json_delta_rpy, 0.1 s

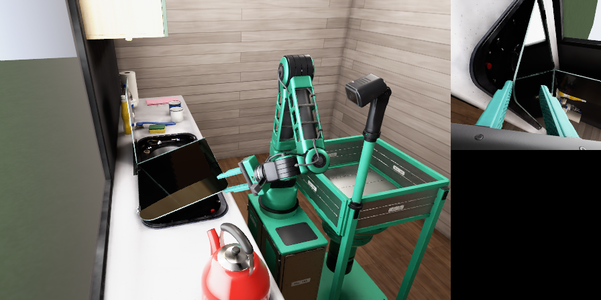R 538 49 131, 56 -65 -52, 34 -39 85, 47. Camera 792 966 762, -24 -86 -46, -96 27 0

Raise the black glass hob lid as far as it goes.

{"arm": {"position": {"x": 1.6, "y": -1.2, "z": 1.6}, "rotation": {"roll": 0.1, "pitch": -0.1, "yaw": 0.3}, "grip": 0.35}}
